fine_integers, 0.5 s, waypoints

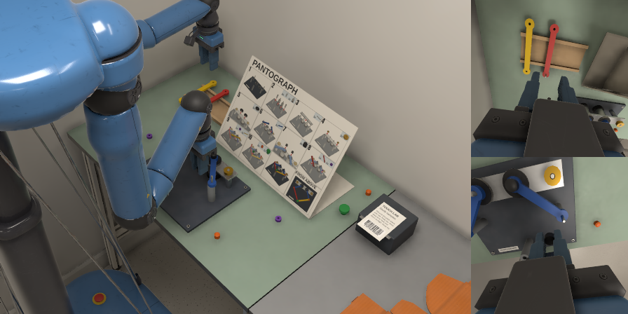R 375 -89 917, 0 0 -100, -1 -100 0, 17. L 667 210 958, 1 0 -100, 0 -100 0, 34. Base. Camera -340 -1011 2146, 47 51 -72, 74 -67 0
37507,-8950,91723,31375,-161,-46,1704,66728,20957,95835,31401,-42,81,3393,0,0,0

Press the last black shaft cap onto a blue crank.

43761,-1024,91773,31422,-149,-44,3,66755,20973,95804,31394,-42,73,3393,-12,-2,0
